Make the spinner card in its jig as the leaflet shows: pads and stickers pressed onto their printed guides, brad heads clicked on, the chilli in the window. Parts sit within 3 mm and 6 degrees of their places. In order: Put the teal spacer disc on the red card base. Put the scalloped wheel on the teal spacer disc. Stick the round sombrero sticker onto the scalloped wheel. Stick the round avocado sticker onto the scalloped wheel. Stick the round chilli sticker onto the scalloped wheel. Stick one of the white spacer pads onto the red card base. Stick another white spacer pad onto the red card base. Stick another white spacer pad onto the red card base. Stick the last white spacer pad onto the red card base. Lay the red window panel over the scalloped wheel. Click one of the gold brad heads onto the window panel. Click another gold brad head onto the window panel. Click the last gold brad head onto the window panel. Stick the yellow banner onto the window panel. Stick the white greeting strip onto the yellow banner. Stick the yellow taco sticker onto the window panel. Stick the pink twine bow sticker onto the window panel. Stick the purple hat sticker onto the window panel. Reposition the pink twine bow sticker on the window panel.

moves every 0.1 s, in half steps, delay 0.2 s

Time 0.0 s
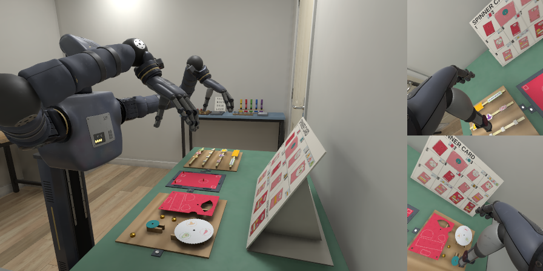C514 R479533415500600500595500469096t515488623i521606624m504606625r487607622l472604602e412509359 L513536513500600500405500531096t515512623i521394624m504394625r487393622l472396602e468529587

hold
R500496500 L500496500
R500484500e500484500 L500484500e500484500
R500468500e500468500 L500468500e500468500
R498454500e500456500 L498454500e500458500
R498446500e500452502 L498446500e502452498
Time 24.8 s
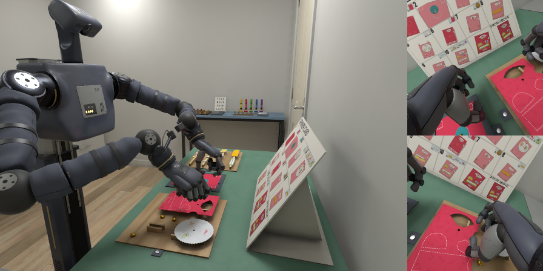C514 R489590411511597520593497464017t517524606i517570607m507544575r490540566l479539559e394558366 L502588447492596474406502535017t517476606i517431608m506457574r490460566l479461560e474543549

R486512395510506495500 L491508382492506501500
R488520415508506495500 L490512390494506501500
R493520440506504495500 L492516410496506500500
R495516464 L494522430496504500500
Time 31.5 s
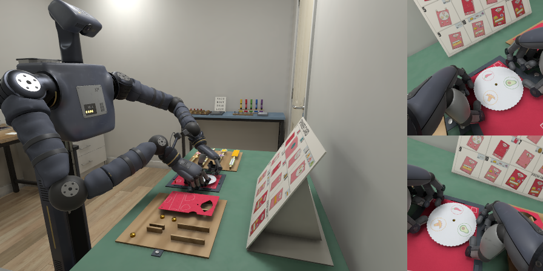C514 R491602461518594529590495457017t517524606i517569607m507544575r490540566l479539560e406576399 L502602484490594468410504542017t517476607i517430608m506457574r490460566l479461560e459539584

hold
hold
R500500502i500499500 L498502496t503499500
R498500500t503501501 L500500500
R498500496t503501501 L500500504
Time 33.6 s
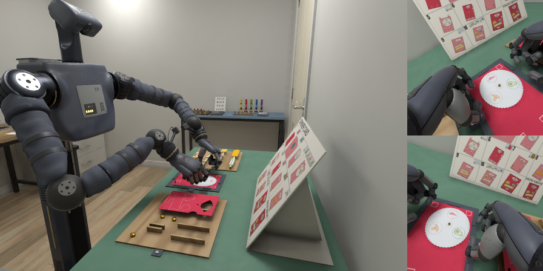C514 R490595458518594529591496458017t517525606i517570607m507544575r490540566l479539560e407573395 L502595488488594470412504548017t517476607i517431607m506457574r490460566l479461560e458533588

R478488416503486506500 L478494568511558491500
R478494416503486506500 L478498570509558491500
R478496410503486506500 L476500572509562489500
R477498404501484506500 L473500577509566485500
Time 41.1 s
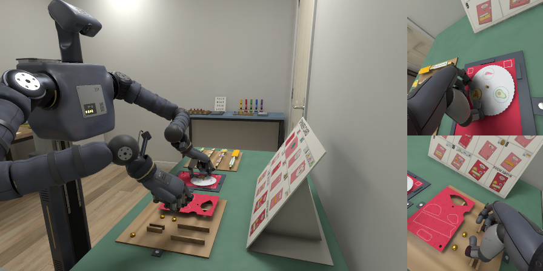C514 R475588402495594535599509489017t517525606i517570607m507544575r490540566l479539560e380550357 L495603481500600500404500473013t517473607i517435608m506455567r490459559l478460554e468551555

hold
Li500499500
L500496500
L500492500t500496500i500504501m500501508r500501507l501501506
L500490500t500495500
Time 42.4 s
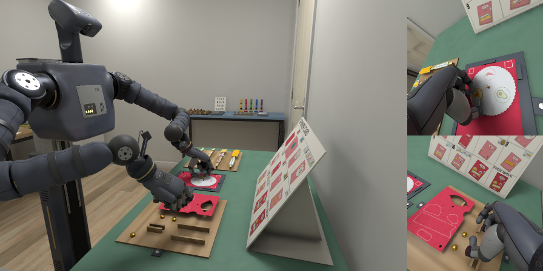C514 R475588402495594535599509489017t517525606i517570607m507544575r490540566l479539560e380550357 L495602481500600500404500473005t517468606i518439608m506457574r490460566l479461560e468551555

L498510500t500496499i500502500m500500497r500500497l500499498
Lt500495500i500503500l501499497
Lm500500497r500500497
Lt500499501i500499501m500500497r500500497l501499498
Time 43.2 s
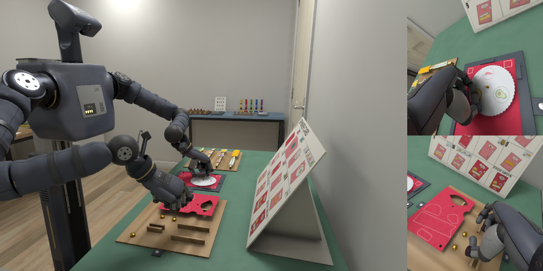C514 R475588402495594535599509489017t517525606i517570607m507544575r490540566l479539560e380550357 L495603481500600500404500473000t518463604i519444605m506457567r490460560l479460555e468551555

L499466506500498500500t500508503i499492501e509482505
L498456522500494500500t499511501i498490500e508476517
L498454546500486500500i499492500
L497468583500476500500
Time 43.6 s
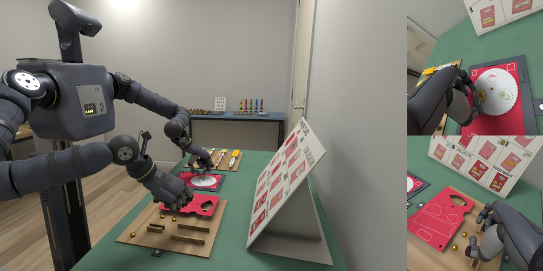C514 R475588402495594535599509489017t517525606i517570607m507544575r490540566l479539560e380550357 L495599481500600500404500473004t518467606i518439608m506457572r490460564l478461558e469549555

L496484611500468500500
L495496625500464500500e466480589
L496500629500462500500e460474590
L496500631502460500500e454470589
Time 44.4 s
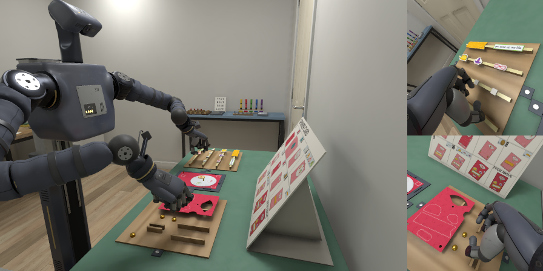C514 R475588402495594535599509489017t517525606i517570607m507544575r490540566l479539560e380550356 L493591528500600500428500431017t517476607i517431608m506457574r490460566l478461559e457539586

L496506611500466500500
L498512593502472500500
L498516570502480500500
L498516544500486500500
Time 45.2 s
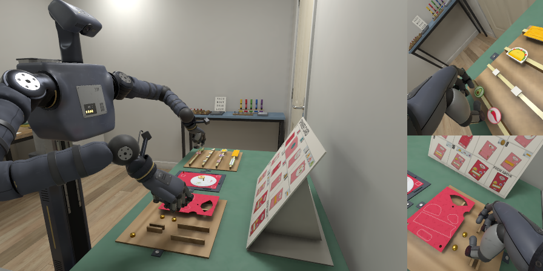C514 R475588402495594535599509489017t517525606i517570607m507544575r490540566l479539560e380550357 L492595562500600500456500410017t517476607i517431608m506457574r490460566l478461559e440525605

L500500500
hold
L502506504
L505512508
L507514509
L507514509
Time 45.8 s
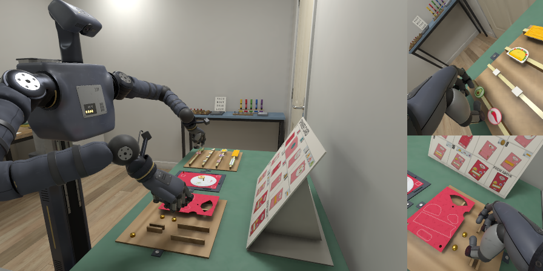C514 R475588402495594535599509489017t517525606i517570607m507544575r490540566l479539560e380550357 L492596563500600500456500410017t517476607i517431608m506457574r490460566l478461559e440525605

L505514508
L502512504t500497500i500503500
L502508500t500498499i500502499
L500506500t501496499i501504499m500500498r500500499l501500499
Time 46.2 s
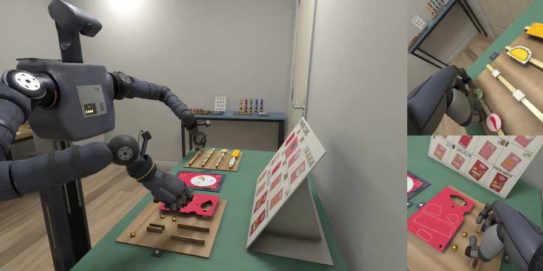C514 R475588402495594535599509489017t517525606i517570607m507544575r490540566l479539560e380550357 L493599564500600500456500410017t517476607i517431608m506457574r490460566l478461559e439525605

Lt501494498i501505498m500500497r500500497l501500497
L500502500m500500497
Lt500494499i500504499m500500497r500500497
Lm500500497r500500497l501500497
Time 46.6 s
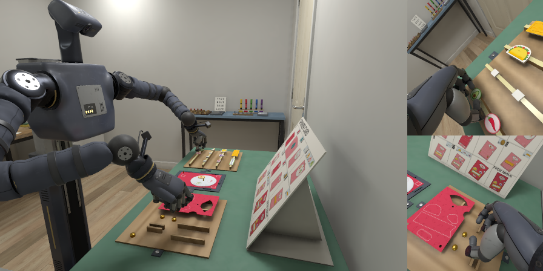C514 R475588402495594535599509489017t517525606i517570607m507544575r490540566l479539560e380550357 L494600564500600500456500410013t517473606i518434607m506457572r490460565l479461558e440526605

Lt501494498i501505498m500500497
Li501505498m500500497r500500497
L500500502m500500497r500499497l500500498
L500490502
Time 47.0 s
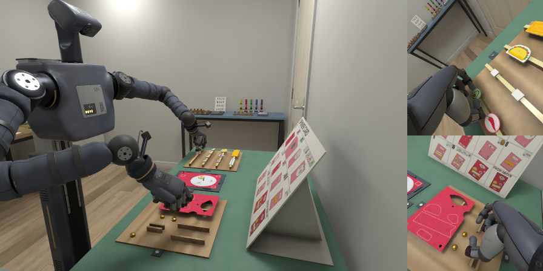C514 R475588402495594535599509489017t517525606i517570607m507544575r490540566l479539560e380550357 L494600564500600500456500410012t517472606i517434607m506456569r490460561l479461555e440526605

L502478500m500500497r500499498l500499498
L500464480500510500500
L498458458500526500500m500499498r499499498
L499468426500546500500
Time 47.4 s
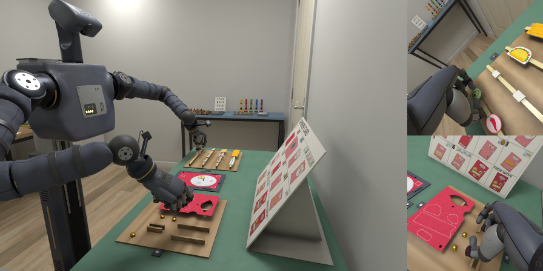C514 R475588402495594535599510489017t517525606i517570607m507544575r490540566l479539560e380550357 L494598564500600500456500410012t518472606i518434607m506456565r490459558l479461553e439525605

L499484396500564500500m500499499l500499499
L499496376500574500500e534532471
L500500369500580500500e537530467
L498500368500582500500e539530462
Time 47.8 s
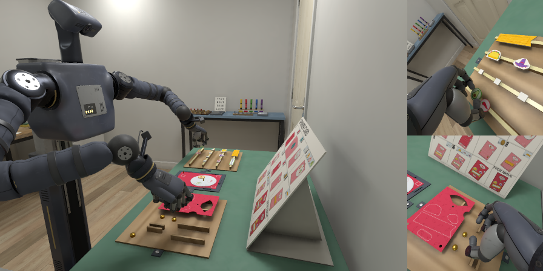C514 R475588402495594535599509489017t517525606i517570607m507544575r490540566l479539560e380550357 L493592550500600500430500429012t518472606i518434607m506455563r490458556l479460552e442527603

L496500368500580500500
L498500368498580500500
L498500368498582500500
L498502368498582500500
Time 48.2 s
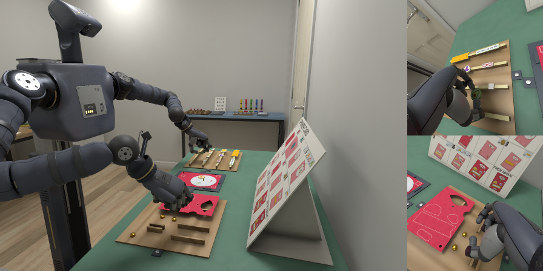C514 R475588402495594535599509489017t517525606i517570607m507544575r490540566l479539560e380550356 L493591522500600501402500480012t518472606i518434607m506455563r490458556l478459551e450534595

L498502368498580500500e545514442
L498504372498578500500e546508436
L499510378498576500500e544508434
L499522400498562500500e535510439
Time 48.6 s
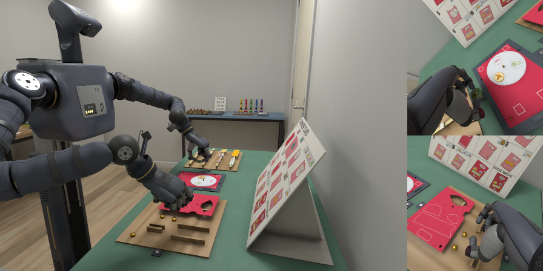C514 R475587402495594535599509489017t517525606i517570607m507544575r490540566l479539560e380550356 L493592493500600501408500539012t518472606i518434607m506455563r490458556l478459551e460539583

L501532424498548500500
L499532450498532500500
L499526470498518500500
L501516486500508500500
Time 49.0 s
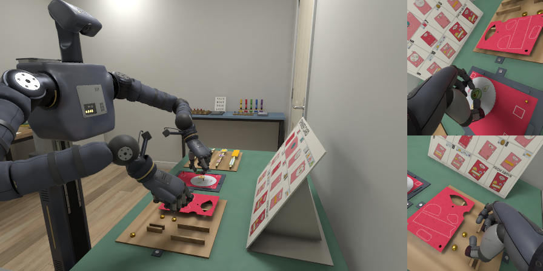C514 R475588402495594535599509489017t517525606i517570607m507544575r490540566l479539560e380550357 L492595473500600501433500574012t518472606i518434607m506455563r490458556l478459551e467541570

hold
hold
L500500502
hold
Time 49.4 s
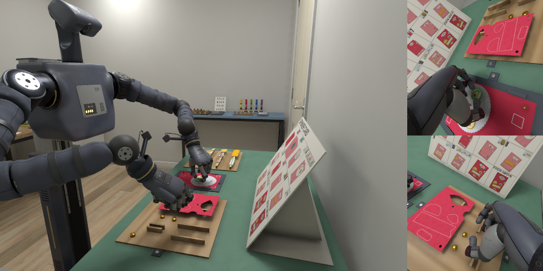C514 R475588402495594535599509489017t517525606i517570607m507544575r490540566l479539560e380550357 L492599467500600500443500582012t518472606i518434607m506455563r490458556l478459551e469542566

L500504502498502500500
L498510502498506500500t499494498i501506498r500499499l500499500
L498512502500506500500
L498510502500504502500
L500508500
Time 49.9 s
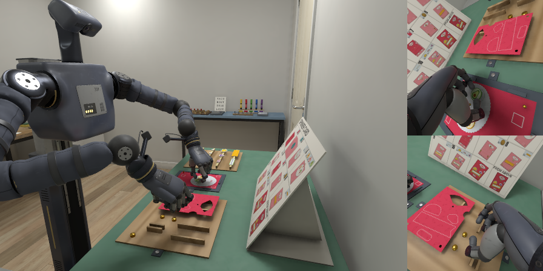C514 R475588402495594535599509489017t517525606i517570607m507544575r490540566l479539560e380550357 L492600467500600500444501583012t518472606i518434607m506455563r490458556l478459551e468542567

L500508500
L498508500
L500506500t500495498i501505498
L500502500t500498499i500502499
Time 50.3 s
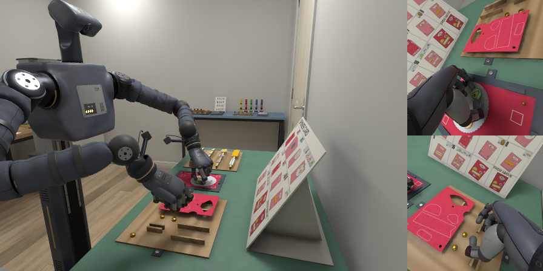C514 R475588402495594535599509489017t517525606i517570607m507544575r490540566l479539560e380550357 L492602467500600500446500584012t517472606i518434607m506455563r490457556l478458551e468543567

L500500500t500501500i500499500
Lt500502500i500498500
hold
hold
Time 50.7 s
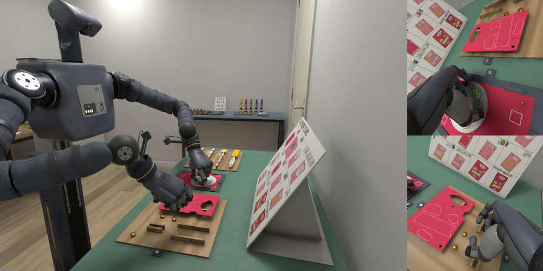C514 R475588402495594535599509489017t517525606i517570607m507544575r490540566l479539560e380550357 L492603467500600500446500584013t517472606i518434607m506455563r490457556l478458551e468543567

hold
L500496500
L500492500t501496500i500504500m500501511r500503511l501503509
L500490500t501495500
L500492500i500504500
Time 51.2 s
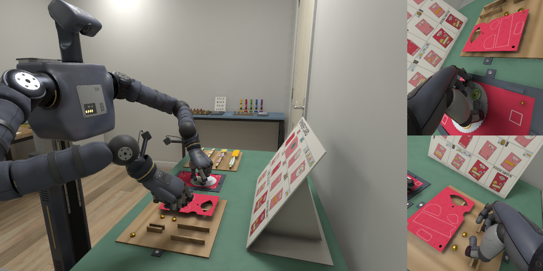C514 R475588402495594535599509489017t517525606i517570607m507544575r490540566l479539560e380550357 L492602467500600500446500584015t517474606i518432607m506455563r490457556l478458551e468543567

Li500504501
L500500500
L500504500t500499500i500502500
L500508500t500501500i500502499r500499499
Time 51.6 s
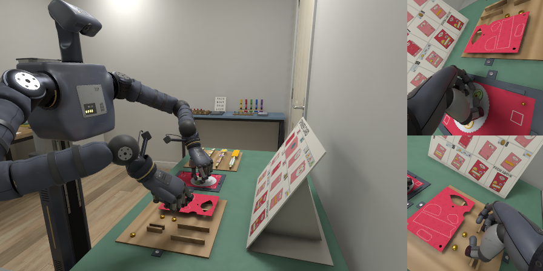C514 R475588402495594535599509489017t517525606i517570607m507544575r490540566l479539560e380550357 L492601467500600500446500584007t518469606i518437608m506456574r490460566l479461560e468542567

L498512500t500498499i501504498m500500499r500499498l500500498
L498516500t500501500i500501500m500500501r500499500l500500499
Lt500498499i500502499m500500499r500500499
L500510502502500500500t500496499i500503499m500500497r500500497l501499498
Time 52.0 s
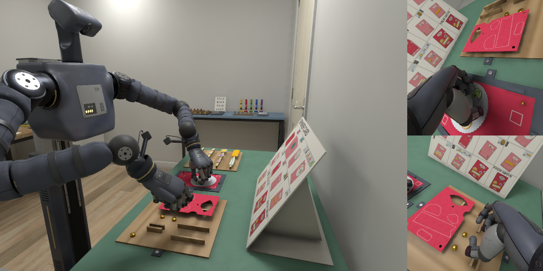C514 R475588402495594535599509489017t517525606i517570607m507544575r490540566l479539560e380550357 L492603467500600499446500584004t517468605i518441607m506456573r490459565l479461559e468543567

hold
Li500501500m500500497r500500497l501499497
Lt500500501i499499501m500500497r500500497l500500498
L500504504i499498502m500500497l500500498
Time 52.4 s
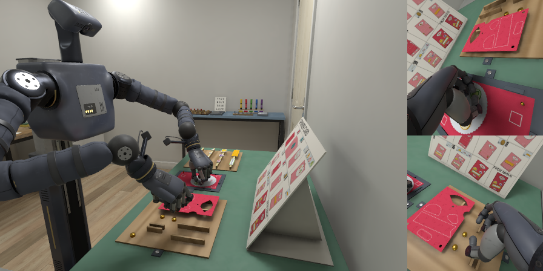C514 R475588402495594535599509489017t517525606i517570607m507544575r490540566l479539560e380550357 L492603467500600500446500584000t517464604i519443605m507456571r490459563l479460557e468544567

L500494504t500502502i499497502r500499498l500499498
L500484502r500499500l500499500
L502474500t500503502i499497502m500500504r500500503l500501503
L501466508500502500500t500508502i499492501l500501503
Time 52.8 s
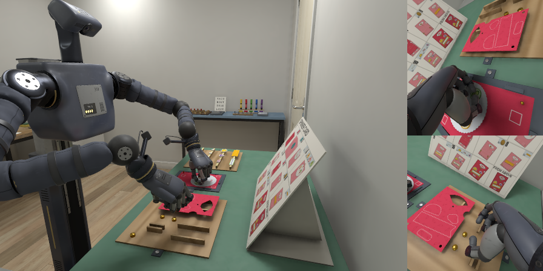C514 R475588402495594535599509489017t517525606i517570607m507544575r490540566l479539560e380550357 L492602467500600500446500584000t518464605i518442607m507456567r490459560l479460554e468543567

L498454524500508500500t500509501i499490501l500500503
L499454552500516500500t499509501i499492500m500500502r500500502l500500502
L498470589500526500500t499505500m500500503r500500502
L498488615500534500500r500500502
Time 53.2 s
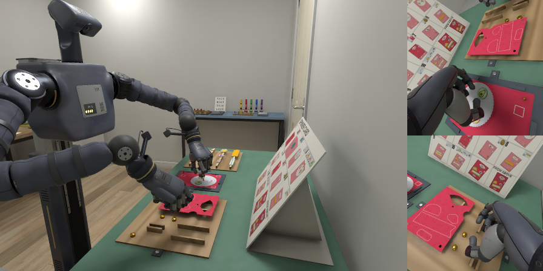C514 R475588402495594535599509489017t517525606i517570607m507544575r490540566l479539560e380550357 L492594471500600500449500586013t517472607i517433608m507456571r490459563l478460558e468539570

L498496629500538500500l501500501
L498500633500538502500r500500501
L498500633500538502500
L498500633500540502500
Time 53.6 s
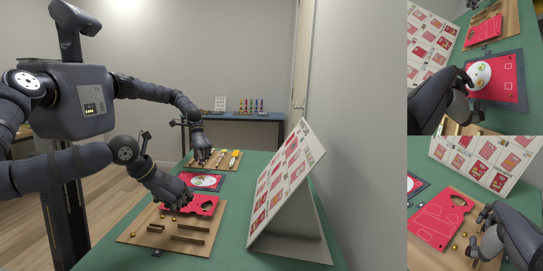C514 R475588402495594535599509489017t517525606i517570607m507544575r490540566l479539560e380550357 L492591495501600500472500596017t517476607i517431608m507456574r490459565l479460559e459529589

L498500633500540500500
L498502631500540500500
L497506625500538502500
L498508613500534502500
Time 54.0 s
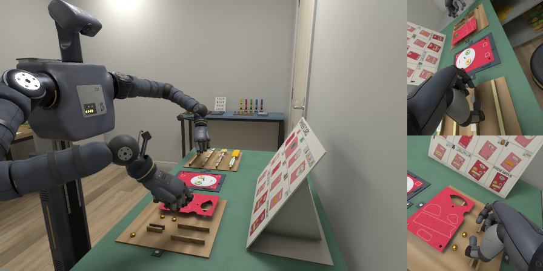C514 R475588402495594535599509489017t517525606i517570607m507544575r490540566l479539560e380550357 L491591523501600500500500600017t517476607i517431608m507456574r490459566l479460559e445521602

L498514593500528500500
L498518568502522500500
L498518544502514500500
L498512524500508502500
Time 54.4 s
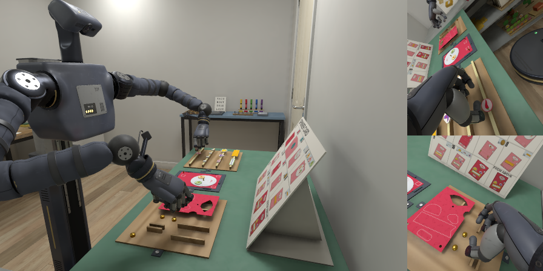C514 R475588402495594535599509489017t517525606i517570607m507544575r490540566l479539560e380550357 L491593546501600499522501597017t517476607i517431608m507456574r490459566l479460559e438517607

hold
L500502502502502500500
L500500500
hold
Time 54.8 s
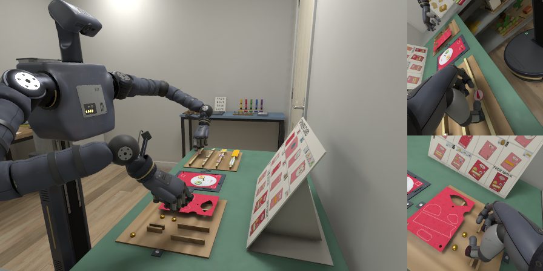C514 R475588402495594535599509489017t517525606i517570607m507544575r490540566l479539560e380550357 L490596550500600499528501596017t517476607i517431608m507456574r490459566l479460559e437517607

L502502498
L502508496
L502514496
L502516496
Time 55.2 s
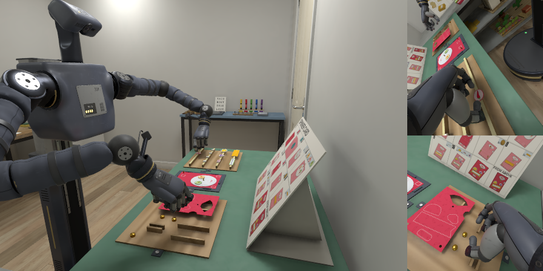C514 R475588402495594535599509489017t517525606i517570607m507544575r490540566l479539560e380550357 L491596550500600500528500596017t517476607i517431608m507456574r490459566l479460559e438518607

L502514496
L500512496
L500510498t501497500i500501500
L500508500t501497499i501503499m500500499r500500499l500500499
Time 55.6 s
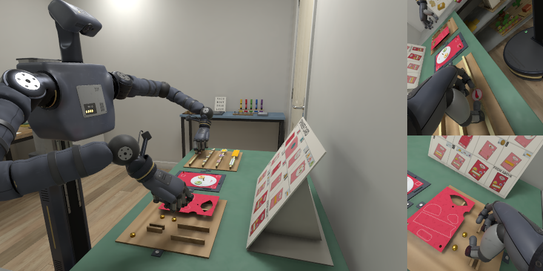C514 R475588402495594535599509489017t517525606i517570607m507544575r490540566l479539560e380550357 L491599549500600500528500596017t517476607i517431608m507456574r490459566l479460559e439519606

L500504500t501495498i501505498m500500497r500500497l500500497
Lt501494498i501506498
Lm500500497r500500497
Li500504499m500500497r500500497l501499498
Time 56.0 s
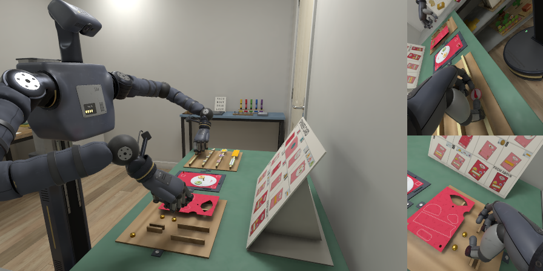C514 R475588402495594535599509489017t517525606i517570607m507544575r490540566l479539560e380550357 L491600549500600500528500596013t517473606i518434606m507456572r490459564l479460558e439520606

Lt500495499m500500497l501499498
Lt501494498i501505499m500500497r500500497l501499498
L500500500m500500497r500500497l500500498
L500494498
